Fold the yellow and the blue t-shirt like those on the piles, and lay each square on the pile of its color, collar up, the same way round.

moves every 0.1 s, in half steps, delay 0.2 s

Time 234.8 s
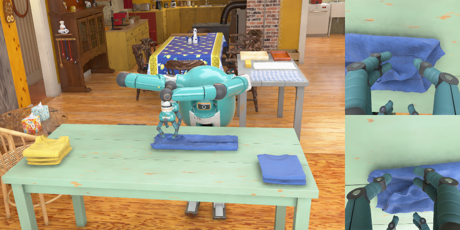C521 R491703741499600500599501484039t500471646i512528647m488528647e422638769 L486703706499600500401499515039t500529645i512472647m488472647e557650728

B505473501
B505475501
B504480500
B502488500
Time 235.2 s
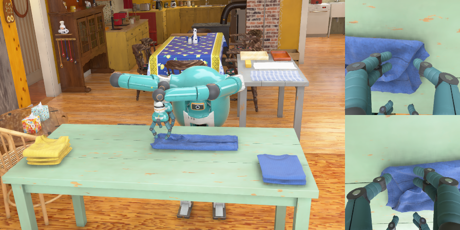C521 R480703741500600500599501484039t500471646i512528647m488528647e412638768 L475703706500600500401500515039t500529645i512472647m488472647e546650728

hold
hold
hold
hold
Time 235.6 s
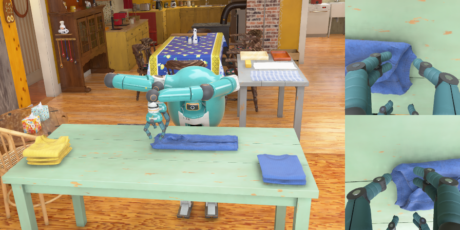C521 R474703741500600500599500484039t500471646i512528647m488528647e405638768 L468703706500600500401500515039t500529645i512472647m488472647e540650728

hold
hold
hold
R498514497499500498500 L500514500499500498500
